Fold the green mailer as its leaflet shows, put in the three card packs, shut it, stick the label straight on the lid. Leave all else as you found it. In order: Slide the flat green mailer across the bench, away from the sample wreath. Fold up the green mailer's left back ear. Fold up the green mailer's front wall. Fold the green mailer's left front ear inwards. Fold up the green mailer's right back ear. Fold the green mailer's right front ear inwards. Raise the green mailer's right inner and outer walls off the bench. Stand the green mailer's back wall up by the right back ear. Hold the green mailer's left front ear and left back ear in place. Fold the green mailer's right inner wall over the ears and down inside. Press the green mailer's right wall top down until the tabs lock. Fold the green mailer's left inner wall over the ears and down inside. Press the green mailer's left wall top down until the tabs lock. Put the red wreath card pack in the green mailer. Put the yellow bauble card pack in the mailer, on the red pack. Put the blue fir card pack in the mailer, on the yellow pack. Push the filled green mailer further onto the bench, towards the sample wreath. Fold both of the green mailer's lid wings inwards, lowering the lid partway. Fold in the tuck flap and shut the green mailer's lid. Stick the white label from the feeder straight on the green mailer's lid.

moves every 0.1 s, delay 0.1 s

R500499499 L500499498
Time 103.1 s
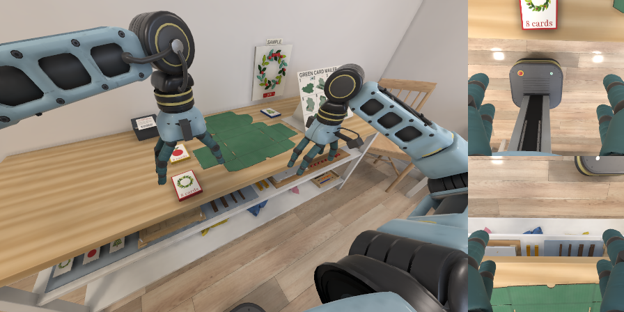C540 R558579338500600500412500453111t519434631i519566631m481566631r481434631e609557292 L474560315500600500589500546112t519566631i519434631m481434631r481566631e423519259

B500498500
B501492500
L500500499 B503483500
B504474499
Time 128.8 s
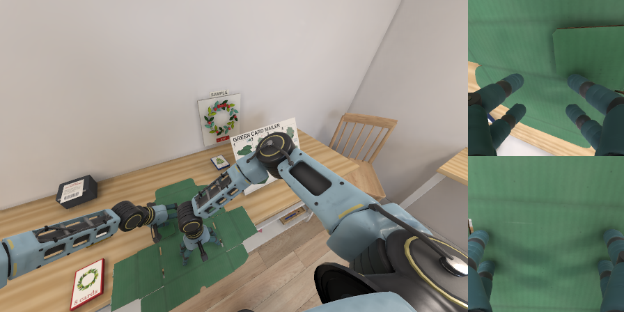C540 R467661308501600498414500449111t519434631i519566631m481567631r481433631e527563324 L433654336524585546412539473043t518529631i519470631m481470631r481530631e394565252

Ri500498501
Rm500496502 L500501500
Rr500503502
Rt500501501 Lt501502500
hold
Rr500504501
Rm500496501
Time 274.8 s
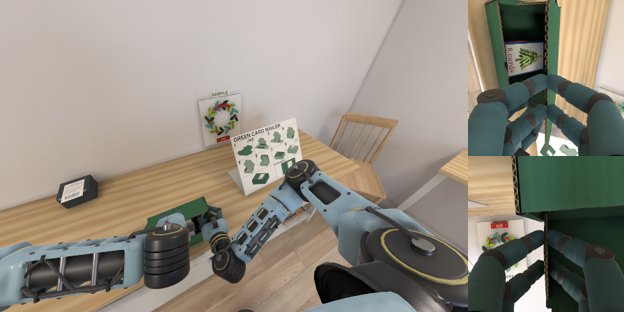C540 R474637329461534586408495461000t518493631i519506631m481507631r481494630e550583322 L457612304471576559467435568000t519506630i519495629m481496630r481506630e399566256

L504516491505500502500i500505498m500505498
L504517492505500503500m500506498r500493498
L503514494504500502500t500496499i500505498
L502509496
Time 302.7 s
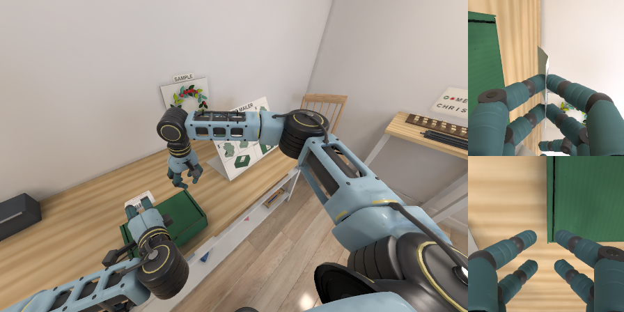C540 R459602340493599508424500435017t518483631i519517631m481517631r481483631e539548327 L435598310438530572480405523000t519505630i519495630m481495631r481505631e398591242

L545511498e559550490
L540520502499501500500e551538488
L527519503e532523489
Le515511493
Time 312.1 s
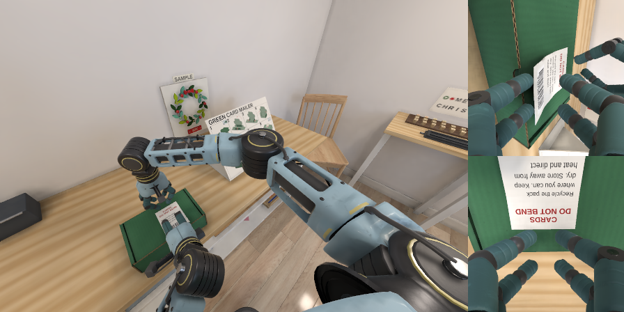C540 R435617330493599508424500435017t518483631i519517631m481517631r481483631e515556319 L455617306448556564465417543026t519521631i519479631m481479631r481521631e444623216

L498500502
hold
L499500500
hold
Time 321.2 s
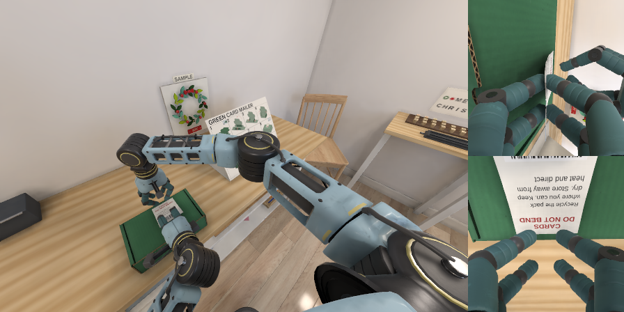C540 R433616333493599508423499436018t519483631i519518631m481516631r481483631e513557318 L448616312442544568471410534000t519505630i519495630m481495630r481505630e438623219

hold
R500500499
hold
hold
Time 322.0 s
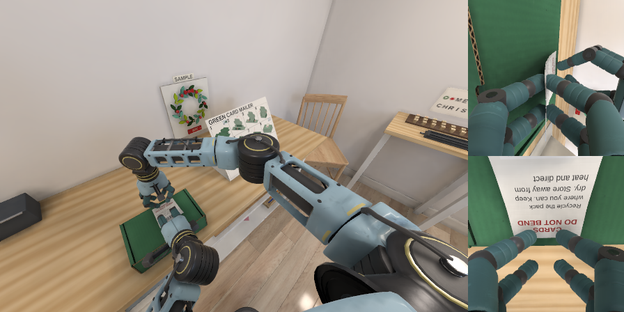C540 R433619333493599508423499436018t519483631i519518631m481516631r481483631e513559318 L449616312443547567469412536000t519505630i519495630m481495630r481505630e440623219

R501506498 L501499498
R501506498
R501507498
R501508498t500499500i500499500 Lt500487494i500522487m500521487r500480489
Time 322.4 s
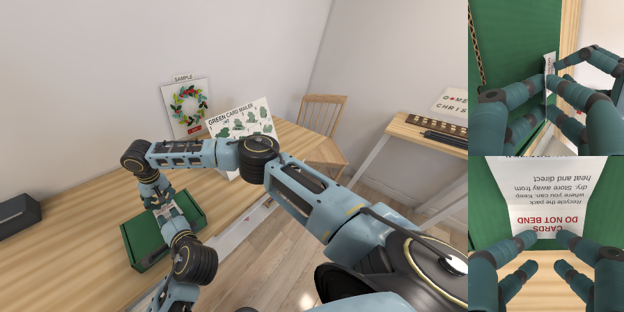C540 R434620332493599508423500436017t519484631i519518631m481516631r481483631e513560318 L449617312443548567469412537000t519505630i519495630m481495630r481505630e439623219

R501509499 Lt500496498i500508496m500508496r500493497
Lt500501500i500499500m500499500r500501500
R501508499 L501499499t500503500i500497500m500497500r500503500
Rt500499501 Lt500505500i500495500m500496500r500505500
Lt500514500i500486500m500486500r500514500
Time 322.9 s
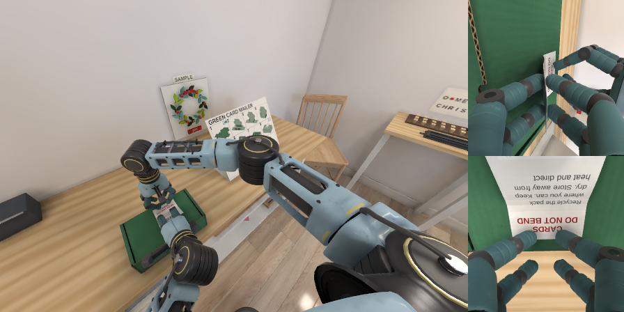C540 R433620333493599507423499436018t518483630i519517631m481516631r481483631e513560318 L449616312443548567469412537000t519507630i519492631m481492631r481508630e439623220

Ri500499501 Lt500512501i500484500r500512501
Li500485499m500491500
Rt500499502 Li500490499
Lt500501500
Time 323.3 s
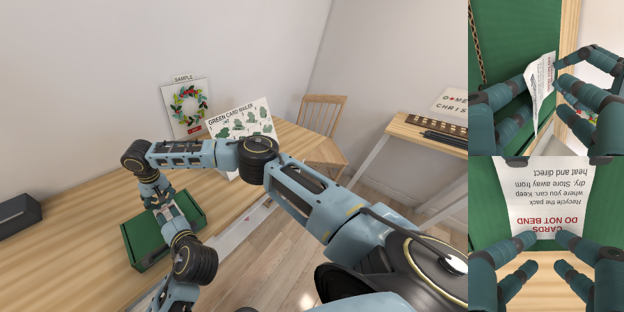C540 R433620333493599507423499436017t518483630i519517631m481516631r481483631e513560318 L449616312443548567469412537028t519520631i519476631m481480631r481520631e439623220

Lt500501500i500497500r500501500
Li500499500
Rt501498501 Li500501501
Li500502501
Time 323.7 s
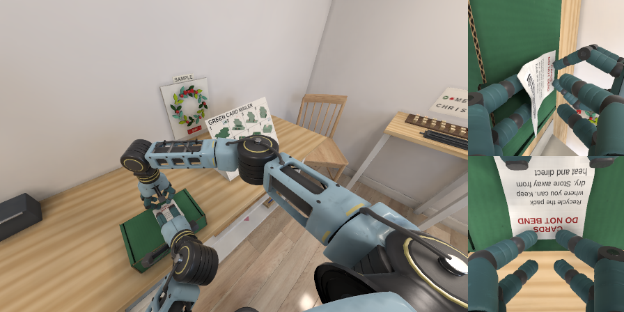C540 R433620333493599507423500436017t518484631i519517631m481516631r481483631e513560318 L449616312443548567469412537031t519521631i519473630m481479631r481521631e439623220

Li500503501
Li500503500
Rt501498502 Li500503500
Li500503500
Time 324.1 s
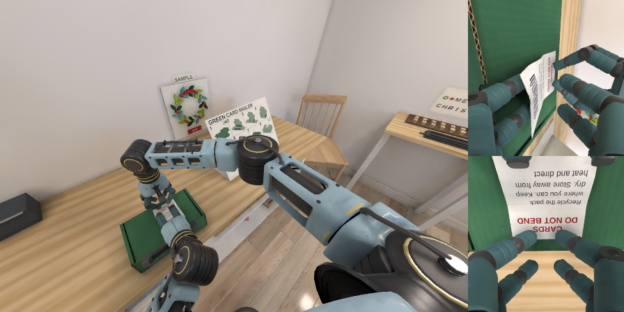C540 R433620333493599508423500436017t518483631i519517631m481516631r481483631e513560318 L449616312443548567469412537028t519521631i519477631m481479631r481521631e439623220

Li500503500
R501509499501500501500t501497501
hold
hold
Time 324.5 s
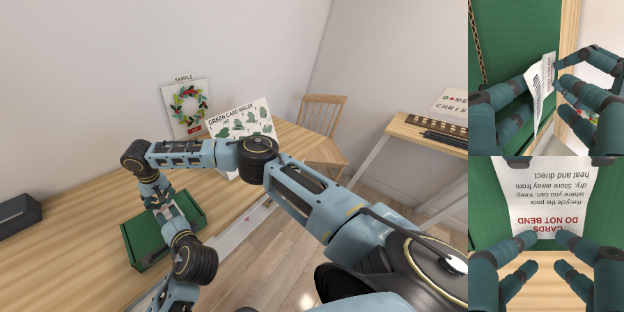C540 R433620333493599508424500435017t518484631i519517631m481516631r481483631e513560318 L449616312443548567469412537025t519521631i519479631m481479631r481521631e439623220

R501509499t501497501
hold
hold
L501500499
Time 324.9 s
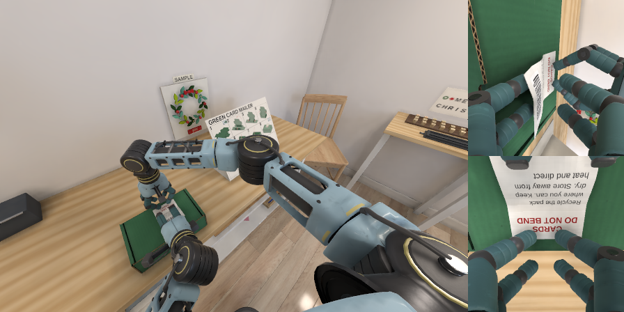C540 R433620333493599508424500435017t518483631i519517631m481516631r481483631e513560318 L449616312443548567469412537025t519521631i519480631m481479631r481521631e439623220

L502500498
L502500497
L503500497
L503500496
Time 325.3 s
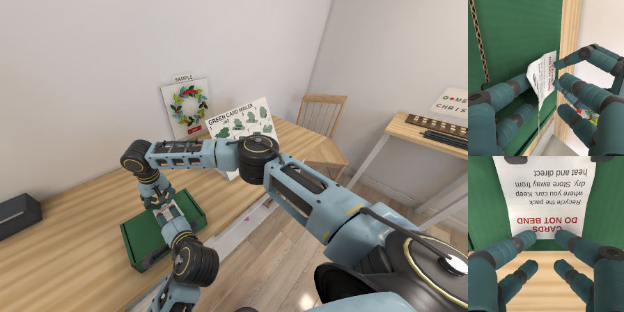C540 R433620333493599508424500435017t519483631i519517631m481516631r481483631e513560318 L449616312443548567469412537026t519521631i519479631m481479631r481521631e439623219

L503500496
L503500495
L503499495
L503499496i500499500
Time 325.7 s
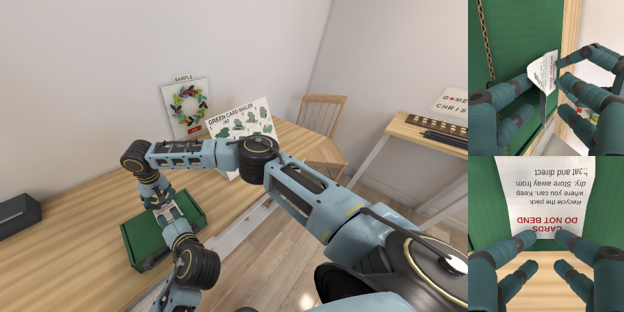C540 R433620332493599508424500436017t519483631i519517631m481516631r481483631e513560318 L450617310444548567469412537025t519521631i519480631m481479631r481521631e440623219

Li500499500
Ri500500501
Rt500497502
hold
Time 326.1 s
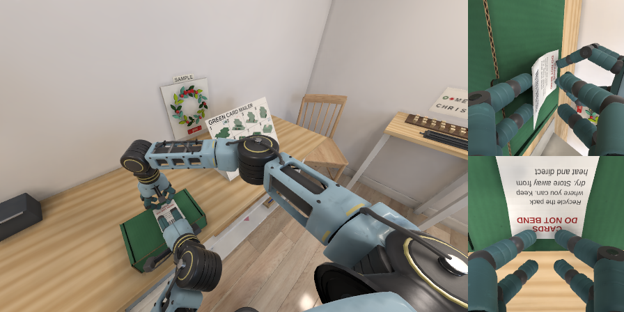C540 R433620333493599508424500436017t519483631i519517631m481516631r481483631e513560318 L451616310443548567469412537026t519521631i519479631m481479631r481521631e440623219

L501500499
L504500495
Ri500501501 L509500490499500499500
L516502484497500497500
L521504481495500495500
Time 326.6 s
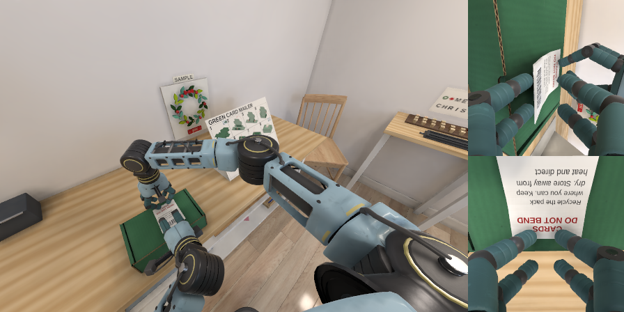C540 R433620333493599508423500436017t519483631i519517631m481516631r481483631e513560318 L453616308444549567468413537026t519521631i519479631m481479631r481521631e440623218

Ri500501500 L522509480495500495500
L519515482496500497500
R501508500 L514523487
R501507498 L508528492
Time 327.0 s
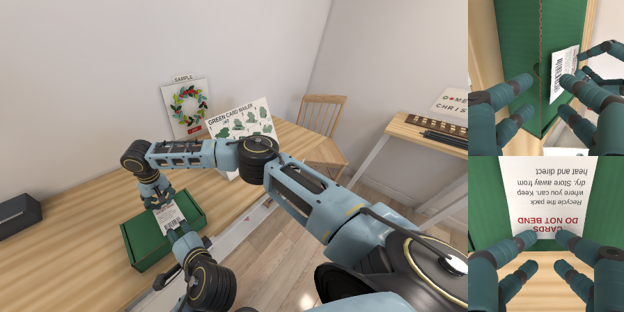C540 R433620333493599508423500436017t519484631i519517631m481516631r481483631e513560318 L460620301446555564464416542026t519521631i519479631m481479631r481521631e444624215

R503507491 L501530499
R506507483 L496528503
R510508477t501496501e511500507 L496519504
R513508475
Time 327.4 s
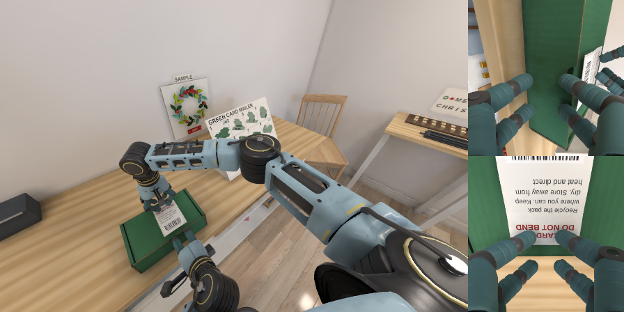C540 R435620328493599509424500435018t518482631i519517631m481516631r481483631e515559319 L460631300446555564464417542026t519521631i519479631m481479631r481520631e442624210

R516508476 L499503500
R517508478i500501501
R518509478 Lr500501500
R518509477t502498502
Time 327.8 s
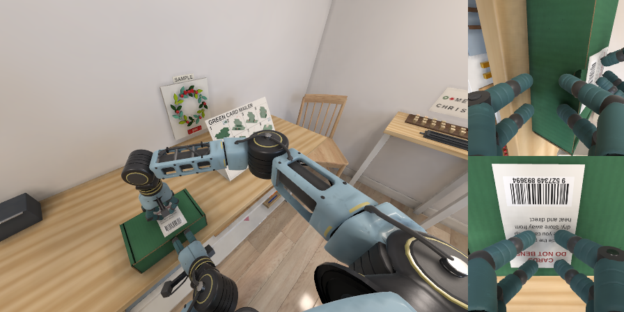C540 R439620322493599509424500435017t518482631i519516631m481516631r481483631e519559322 L460632300446555564464417542025t519521631i519479631m481479631r481520631e442624210

R518508477 Lr500502500
R516507479i500503501
R508500493 Lt500501501r500502501
R499493509 Lr500502501
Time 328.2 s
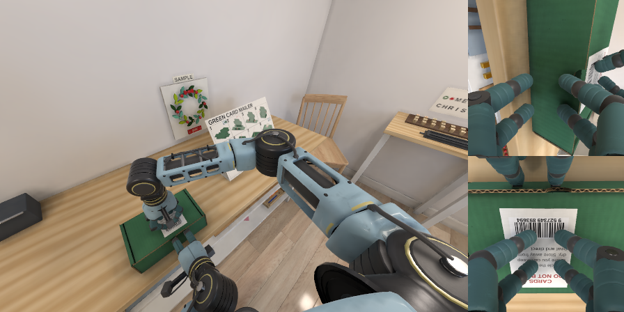C540 R445621315493599509424500435017t519483631i519517631m481516631r481483631e523559324 L460632301446555564464417542025t519520631i519479631m481479631r481520631e442624210

R489491524 Lt500502500
R483492532t500499500i500499500e487496495
R481496536t499502499e484497493
R480498536e481498491
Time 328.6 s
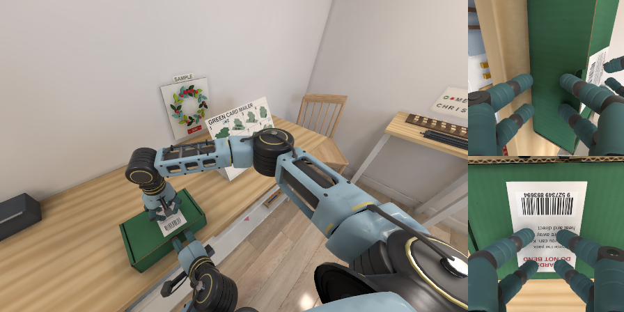C540 R441618323493599508423500436021t520481633i519518632m481516631r481483631e522558322 L460632300446555564464417542027t519522631i519479631m481479631r481521631e442624210

R483503532t499502499 Lt500499500
R486508526
R492510515 Lr500500499
R498509505
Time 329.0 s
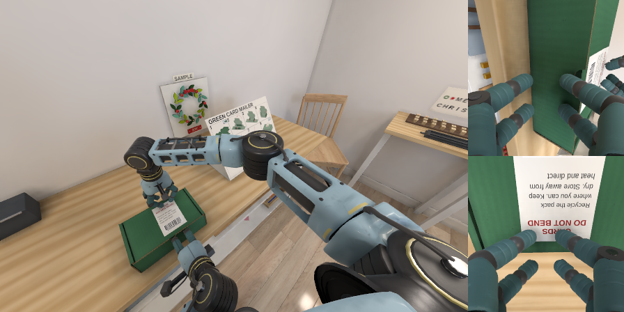C540 R435619334493599508423499436017t519483631i519517631m481516631r481483631e516558319 L460631300446555564464417542026t519521631i519479631m481479631r481521631e442624210

R506507494
R512507486t500499500
R517508480i500501500 Lr500500501
R519507478
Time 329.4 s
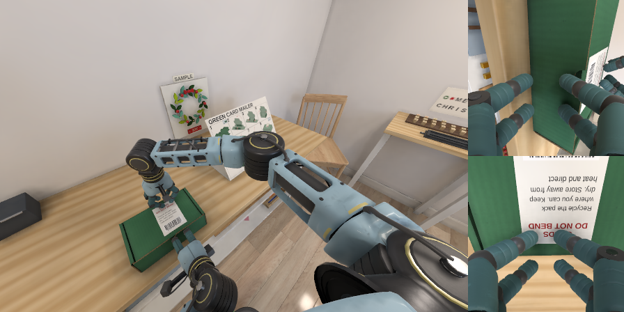C540 R437620333492599508423499436014t518485630i519515630m481516631r481483631e516559320 L460631301446555564464417542026t519521631i519479631m481479631r481521630e442624210

R520507477t500497501i500503501
R520507478
R519507478t501496502i500504502
R519507477
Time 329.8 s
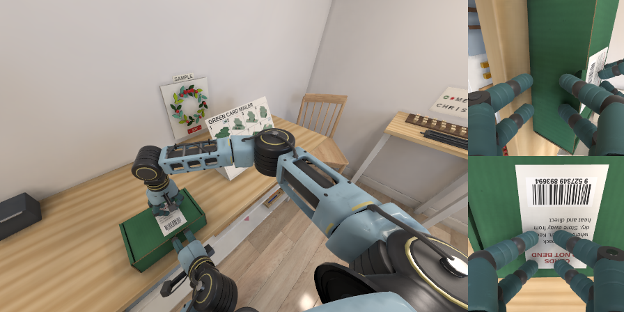C540 R443620325492599509423500436013t518485630i519515630m481516631r481483631e523559323 L460631301446555564464417542026t519521631i519479631m481479631r481521631e442624210

R519507477t501495502i500505502e514499505
R519507478t501495502
R514507484i500505502
R508507491
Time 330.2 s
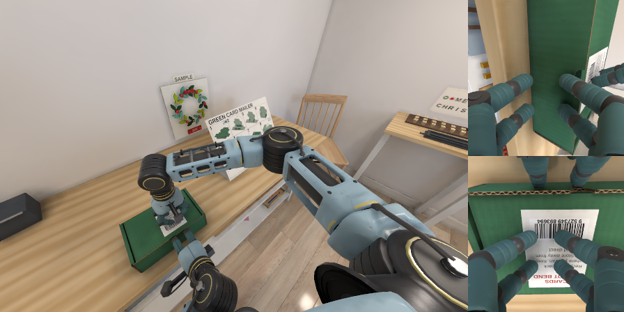C540 R449621318492599509423500436016t518484630i519516631m481516631r481483631e528558325 L460632301446555564464417542026t519521631i519479631m481479631r481521631e442624210

Rt501496502
Rt501496502
Ri500504502
hold
Le495499505
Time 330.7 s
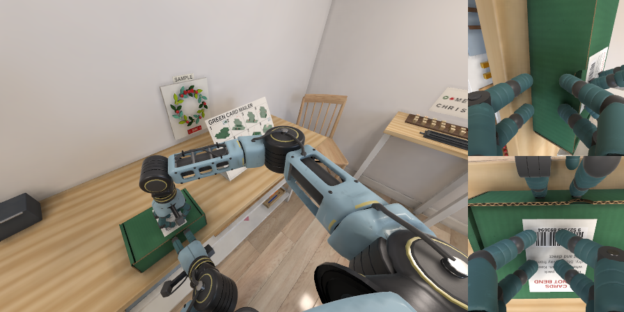C540 R450621317493599508424500436017t519483631i519517631m481516631r481483631e529558325 L460632301446555564464417542026t519521631i519479631m481479631r481521631e442624210

Le488498511
R501506498t500488502i500512501m500508500r500493500 L501498499499500499500t500507500i500493500m500493500r500507500e485497514
R501501498t500473500i500526500m500519500r500481500 L502493497498500499500t500519500i500481500m500481500r500519500e495499508
R502493499t500457498i500543497m500530500r500470500 L503488494497500498500t500530500i500470500m500470500r500534499e504500502
